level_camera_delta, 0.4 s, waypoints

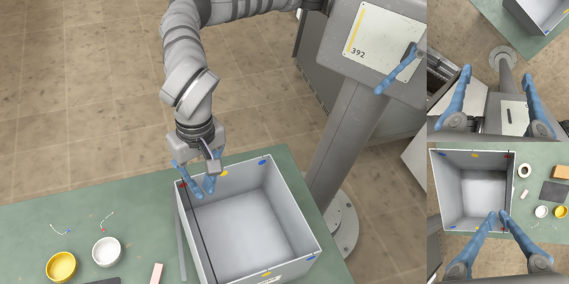R -16 637 360, 7 98 -17, -86 -2 -50, 7. L 389 492 461, 0 100 0, -75 0 67, 124. Camera 894, 1 80 60, 100 -1 0

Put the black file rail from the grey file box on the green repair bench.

R483540472499523496502 L500500500500500500500
